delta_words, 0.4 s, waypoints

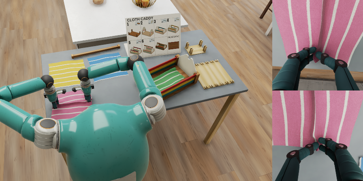R -248 1211 918, -1 100 4, -31 -4 95, 0, tips 0 -5 141, 12 10 147, -12 10 147. L -440 1212 861, -1 100 3, 30 3 -95, 0, tips 0 3 142, 12 -11 147, -12 -12 148. Base. Camera 2090, 4 77 64, 100 -5 0

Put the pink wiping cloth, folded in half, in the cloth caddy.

R up 2 tipaway 0t500510496i500499499m500498500 L down 3 away 1 tipaway 0t500493496i500503499m500504499 B500500500
